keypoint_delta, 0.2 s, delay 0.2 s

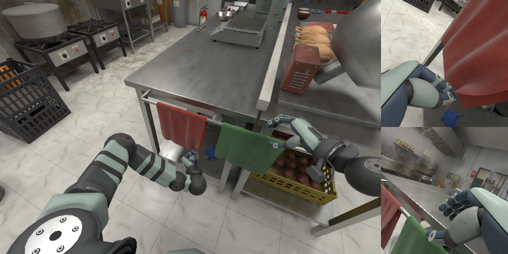R 224 348 300, -53 72 46, 0 -54 84, 38, tips 13 14 104, 18 64 105, 4 65 105, -10 65 102. L 20 638 444, 47 22 85, 84 -41 -35, 0, tips 12 -33 105, 17 -41 105, 2 -39 105, -10 -38 102. Camera 1298, 0 73 69, 100 0 0

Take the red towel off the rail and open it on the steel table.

R500500500t500500500i500500500m500500500r500500500 L461484505553505451559506459t504477490i499514494m501505497r500499500
